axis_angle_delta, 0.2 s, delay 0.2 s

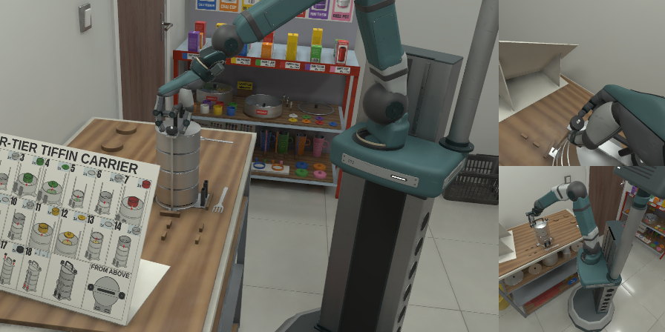R 500 -336 1145, 22 13 -97, 51 -86 0, 18, tips 15 23 124, 15 70 125, 6 43 74. Base. Camera 1325 459 1620, -74 -51 -45, -59 80 6

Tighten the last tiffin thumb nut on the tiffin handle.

position: 0.2 0.1 0.0; rotation: -0.46 0.40 0.80 40.7; gripper: 1.8; thumb: 0.0 0.0 0.0; index: 0.0 0.0 0.0; middle: 0.0 0.0 0.0
base: 0.0 0.0 0.0
